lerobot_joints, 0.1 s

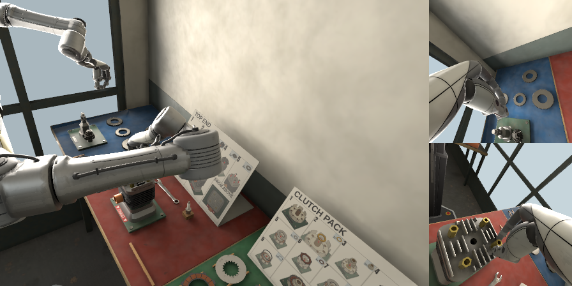R joints 90 38 -101 91 -42 49 99, 490 45 1046, 0 0 -100, -57 82 0, 5, tips 16 36 135, 18 66 136, 7 48 68, -11 47 60. L joints 87 104 -84 122 -110 69 -107, 504 438 1169, 0 0 -100, -87 -50 0, 0, tips 19 -44 122, 20 -57 124, 7 -47 74, -11 -45 65. Torso joints 826. Base. Camera 154 -748 1757, 53 62 -58, 80 -59 11
{"right_j1.pos": 90.0, "right_j2.pos": 37.7, "right_j3.pos": -100.7, "right_j4.pos": 91.1, "right_j5.pos": -42.4, "right_j6.pos": 48.8, "right_j7.pos": 99.4, "right_grip.pos": 5, "right_thumb_x.pos": 16.1, "right_thumb_y.pos": 35.9, "right_thumb_z.pos": 134.6, "right_index_x.pos": 17.6, "right_index_y.pos": 66.0, "right_index_z.pos": 135.8, "right_middle_x.pos": 7.2, "right_middle_y.pos": 48.5, "right_middle_z.pos": 67.6, "right_ring_x.pos": -10.7, "right_ring_y.pos": 47.1, "right_ring_z.pos": 59.9, "left_j1.pos": 86.5, "left_j2.pos": 104.5, "left_j3.pos": -83.7, "left_j4.pos": 122.0, "left_j5.pos": -110.3, "left_j6.pos": 68.6, "left_j7.pos": -106.5, "left_grip.pos": 0, "left_thumb_x.pos": 18.7, "left_thumb_y.pos": -44.4, "left_thumb_z.pos": 121.8, "left_index_x.pos": 19.6, "left_index_y.pos": -57.4, "left_index_z.pos": 123.6, "left_middle_x.pos": 6.7, "left_middle_y.pos": -47.2, "left_middle_z.pos": 73.7, "left_ring_x.pos": -10.6, "left_ring_y.pos": -44.5, "left_ring_z.pos": 65.2, "t1.pos": 825.8, "forward.pos": 0.0, "left.pos": 0.0, "turn_left.pos": 0.0}

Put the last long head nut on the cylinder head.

{"right_j1.pos": 89.8, "right_j2.pos": 30.4, "right_j3.pos": -98.3, "right_j4.pos": 80.7, "right_j5.pos": -42.0, "right_j6.pos": 69.1, "right_j7.pos": 77.1, "right_grip.pos": 8, "right_thumb_x.pos": 16.2, "right_thumb_y.pos": 33.4, "right_thumb_z.pos": 134.6, "right_index_x.pos": 17.6, "right_index_y.pos": 68.3, "right_index_z.pos": 135.2, "right_middle_x.pos": 7.1, "right_middle_y.pos": 48.5, "right_middle_z.pos": 67.5, "right_ring_x.pos": -10.7, "right_ring_y.pos": 47.2, "right_ring_z.pos": 59.9, "left_j1.pos": 86.5, "left_j2.pos": 104.6, "left_j3.pos": -83.7, "left_j4.pos": 122.0, "left_j5.pos": -110.2, "left_j6.pos": 68.5, "left_j7.pos": -106.6, "left_grip.pos": 0, "left_thumb_x.pos": 18.7, "left_thumb_y.pos": -45.6, "left_thumb_z.pos": 121.0, "left_index_x.pos": 19.9, "left_index_y.pos": -54.7, "left_index_z.pos": 122.8, "left_middle_x.pos": 6.6, "left_middle_y.pos": -47.3, "left_middle_z.pos": 73.7, "left_ring_x.pos": -10.5, "left_ring_y.pos": -44.7, "left_ring_z.pos": 65.9, "t1.pos": 825.8, "forward.pos": 0.0, "left.pos": 0.1, "turn_left.pos": 0.0}
